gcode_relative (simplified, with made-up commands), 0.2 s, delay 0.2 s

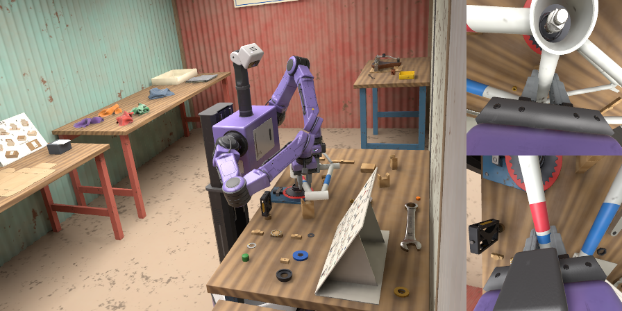R 376 -161 133, -12 18 -98, 84 55 0, 26. L 367 11 132, -1 0 -100, -43 90 0, 26. Base. Camera 1015 -1712 933, -49 79 -35, 87 48 -13

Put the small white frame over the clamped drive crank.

T1 G91 G1 X0.0 Y-1.0 Z-8.5 A-0.2 B-0.4 C0.4 S0.0
T2 G91 G1 X-0.3 Y-1.0 Z-8.7 A-0.2 B-0.5 C0.3 S0.4
